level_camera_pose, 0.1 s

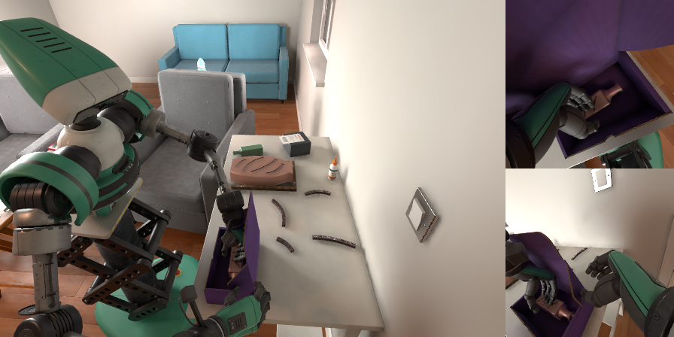R -27 650 353, 3 59 81, 99 -15 7, 33, tips 15 24 124, 21 72 126, 4 73 125, -12 73 122, -28 75 109. L -80 736 511, -51 86 1, -86 -51 4, 26, tips 15 -25 124, 21 -66 125, 4 -67 125, -13 -69 122, -27 -71 109. Base. Camera 803, -1 61 79, 100 2 0
R493663338503559581599485507033t500500500i500500500m500500500r500500500l500500500 L480684378449586501414449504026t500500500i500500500m500500500r500500500l500500500 B500500500

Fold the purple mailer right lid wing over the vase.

R491663343507558581599485502039t500494501 L480685378449586501414449504029i501498501m500498501
